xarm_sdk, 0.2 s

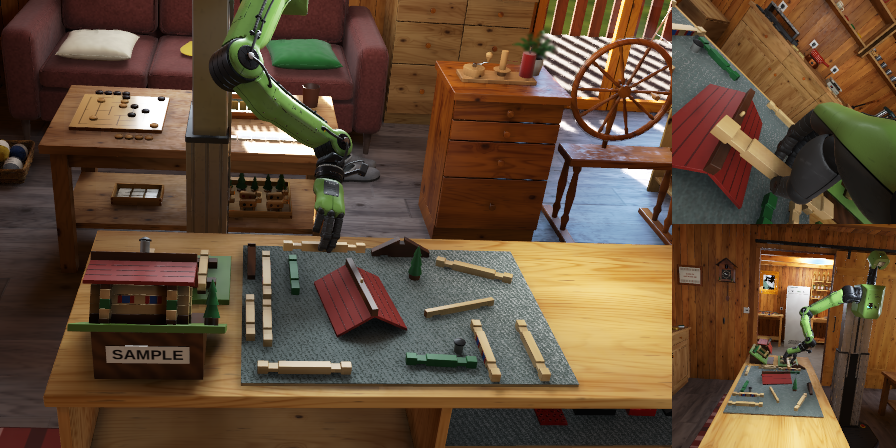R 161 -573 116, -18 -22 -96, 4 -98 22, 13, tips 15 33 124, 24 61 125, 6 61 125, -10 42 56. Base. Camera -25 -2122 1036, 12 87 -49, 99 -9 8
arm.set_servo_cartesian([160.8, -573.5, 116.0, 167.3, 10.9, 0.0])
arm.set_gripper_position(117)
arm.move_thumb(14.9, 32.6, 124.2)
arm.move_index(24.0, 61.0, 125.1)
arm.move_middle(5.9, 60.7, 125.4)
arm.move_ring(-9.9, 42.5, 55.5)
base.move(0.0, 0.0, 0.0)

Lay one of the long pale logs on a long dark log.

arm.set_servo_cartesian([159.7, -573.5, 116.4, 167.3, 10.8, 0.0])
arm.set_gripper_position(3)
arm.move_thumb(15.3, 45.6, 120.2)
arm.move_index(23.0, 55.2, 123.2)
arm.move_middle(5.6, 53.5, 122.5)
arm.move_ring(-9.9, 42.5, 55.4)
base.move(-59.0, 0.0, 0.0)
